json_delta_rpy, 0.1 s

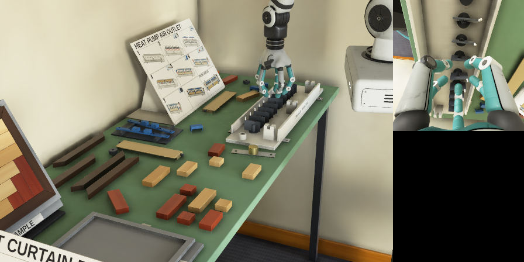R 373 -311 87, 0 0 -100, 45 -89 0, 48, tips 0 -32 146, 31 -10 147, 19 26 146, -19 26 146, -30 -10 146. Base. Camera 284 1420 688, 19 -90 -40, -98 -19 -3

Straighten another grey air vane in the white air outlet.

{"arm": {"position": {"x": -2.2, "y": -8.8, "z": -0.4}, "rotation": {"roll": 0.0, "pitch": 0.0, "yaw": -8.6}}}
